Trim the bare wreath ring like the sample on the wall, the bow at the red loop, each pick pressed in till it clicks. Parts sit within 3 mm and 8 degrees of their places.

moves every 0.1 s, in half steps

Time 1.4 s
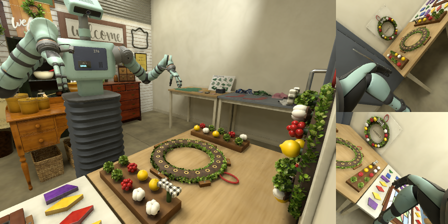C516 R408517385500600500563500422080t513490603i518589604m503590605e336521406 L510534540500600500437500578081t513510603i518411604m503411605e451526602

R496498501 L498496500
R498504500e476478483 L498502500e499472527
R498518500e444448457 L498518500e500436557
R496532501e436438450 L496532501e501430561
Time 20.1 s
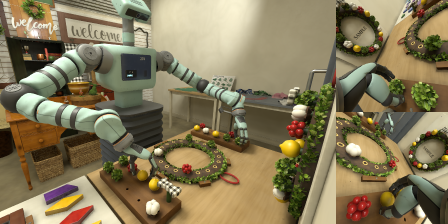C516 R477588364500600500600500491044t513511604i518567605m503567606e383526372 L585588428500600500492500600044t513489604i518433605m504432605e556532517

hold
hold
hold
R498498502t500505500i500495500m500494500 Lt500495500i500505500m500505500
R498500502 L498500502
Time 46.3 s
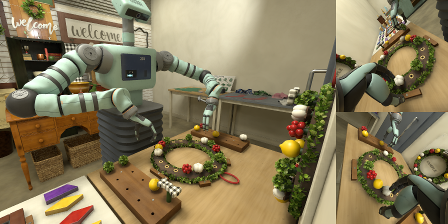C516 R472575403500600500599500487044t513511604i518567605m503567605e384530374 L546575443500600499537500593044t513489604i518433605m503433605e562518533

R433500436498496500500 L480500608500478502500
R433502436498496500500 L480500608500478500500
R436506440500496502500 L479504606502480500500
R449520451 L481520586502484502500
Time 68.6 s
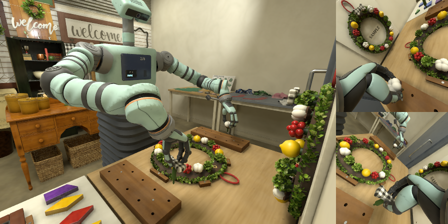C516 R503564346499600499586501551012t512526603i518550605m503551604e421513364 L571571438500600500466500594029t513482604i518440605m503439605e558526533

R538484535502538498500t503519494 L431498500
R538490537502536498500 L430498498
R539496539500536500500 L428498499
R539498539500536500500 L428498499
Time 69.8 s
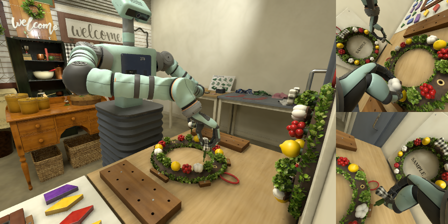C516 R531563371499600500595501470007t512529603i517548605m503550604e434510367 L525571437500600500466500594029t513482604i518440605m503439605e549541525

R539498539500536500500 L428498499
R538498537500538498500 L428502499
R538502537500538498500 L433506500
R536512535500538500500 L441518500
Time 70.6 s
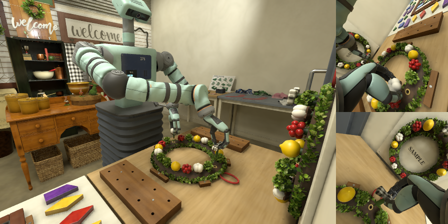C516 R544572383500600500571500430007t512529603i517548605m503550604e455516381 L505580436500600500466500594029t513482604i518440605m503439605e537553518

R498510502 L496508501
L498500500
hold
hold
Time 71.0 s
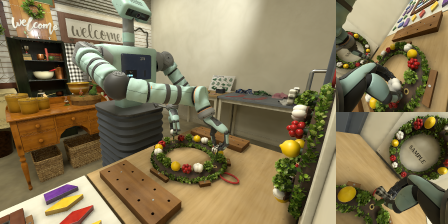C516 R544573383500600500570500429007t512529603i517548605m503550604e456517382 L505581436500600500466500594029t513482604i518440605m503439605e537553519

R498510498500504498500 L500508500
R497522496500510500500 L500518500
R498526498 L498524502
R498524498 L498526502
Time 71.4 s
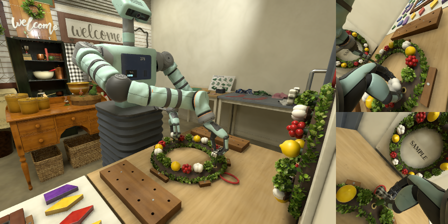C516 R544578382499600500567501426007t512529603i517548605m503550604e456519384 L505585436500600500466500594029t513482604i518440605m503439605e537553520

R498524500 L496524501
R498522500 L498522500
R496518501 L498518500
R498512500500500498500 L498512500
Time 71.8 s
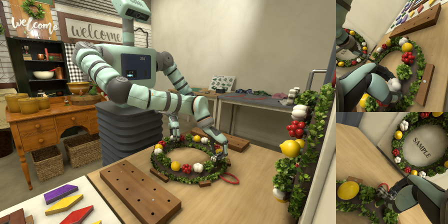C516 R544582382500600500567500426007t512529603i517548605m503549604e457521386 L505590436500600500466500594029t513482604i518440605m504440605e536554521

R498510500 L500510500
L500508500500500500500
R500508500
hold
Rt502511496i500491496m500498499 Lt501484496i499510498m500505499
R500504500t501504499i500497499m500499500 L500504500t500495500i500503500m500502500
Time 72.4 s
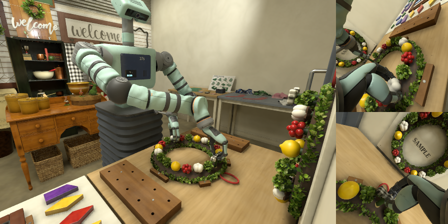C516 R544582382500600500567500426007t512529603i517548605m503549603e457521386 L505590436500600500466500594030t512482604i518440605m503440605e536554521

R500502500t500499500i500501500m500501500 L500502500t500501500i500499500m500499500
R500500500t500499500i500502500m500502500 L500500500t500501500i500499500m500499500
R498492500t500499500i500502500m500502500 L500492500t500501500i500498500m500498500
R498468500t501499500i500503500m500503500 L500470500t500501500i500498500m500497500
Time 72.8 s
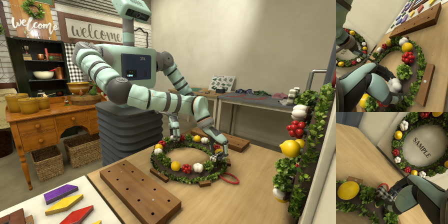C516 R544581382500600500567500426014t511524604i517550605m503551604e456521386 L505589436500600500466500594035t513485604i518438605m503438605e536554521

R496446501t501496500i500507501m500506501 L500446502t500505500i500495500m500494500
R481428496500496500500t501490500i500513500m500512501 L509428506t500505500i500495500m500496500
R463420491500492500500t501487500i500515500m500514501 L526424515t500504500m500497500
R435434483500486500500i501511500 L550434526t500501500i499498500
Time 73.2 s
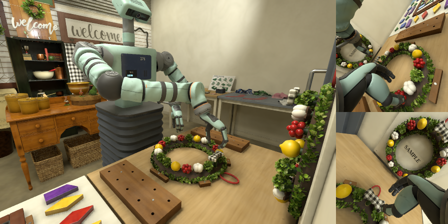C516 R539567381501600500570500429037t513514604i517564605m503564605e452516379 L510574438500600500466500594044t512490604i518433605m503433605e539552521

R411454474500480500500 L573448536
R398474470500478502500 L584464542
R394486471500480502500t500499501 L587478545
R394490471500480502500m500501500 L588484547
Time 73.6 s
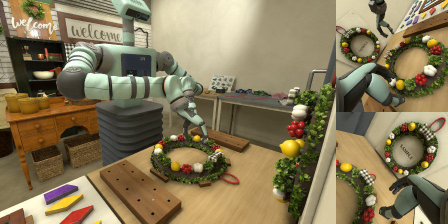C516 R517562374501600500581499441044t513510604i518568605m503567605e430514366 L529567448500600500466500594044t512489604i518433605m503433605e549540535

R394492471500478502500 L583486544
R396494471502478502500 L569488535
R400494472502480502500 L552490524
R417494476500484500500 L527494513
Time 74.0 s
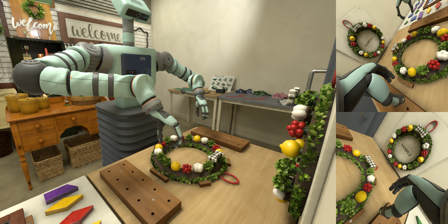C516 R496561368500600500589500454044t513511605i518568605m503568605e405509362 L543565454500600500466500594044t512489604i517433605m503433605e552528548

R437496485500488500500
R465496491
R489496498500498502500 L498498502
hold
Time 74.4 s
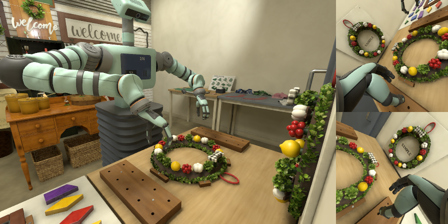C516 R490561366500600500591500458044t513511605i518568605m503568605e396506362 L543565455500600500466500594044t512489604i517433605m503433605e553527549

hold
hold
hold
R496498501
hold
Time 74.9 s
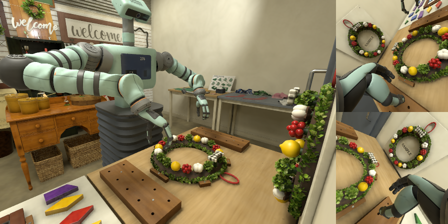C516 R490561366500600500591500458044t513511605i518568605m503568605e396506362 L543565455500600500466500594044t512489604i517433605m503433605e553527549

hold
hold
hold
hold
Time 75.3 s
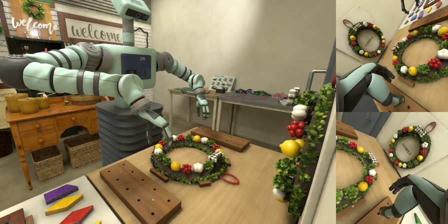C516 R490561366500600500591500458044t513511605i518568605m503568605e396506362 L543565455500600500466500594044t512489604i517433605m503433605e553527549

hold
hold
hold
hold
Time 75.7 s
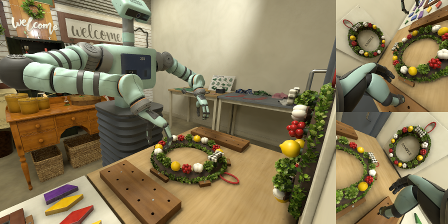C516 R490561366500600500591500458044t513511605i518568605m503568605e396506362 L543565455500600500466500594044t512489604i517433605m503433605e553527549

done
